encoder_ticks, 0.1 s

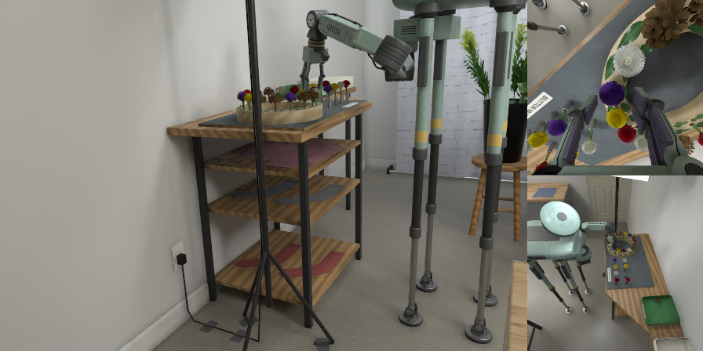R joints -106 97 59 128 -116 -97 7, 513 192 976, 18 -11 -98, 57 82 2, 56. Torso joints 606. Base. Camera -249 1802 1130, 51 -81 -28, -85 -52 -6
844,3151,2725,3505,729,946,2123,56,606,0,0,2048

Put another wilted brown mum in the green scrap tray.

842,3182,2701,3460,689,916,2187,56,606,0,0,2048
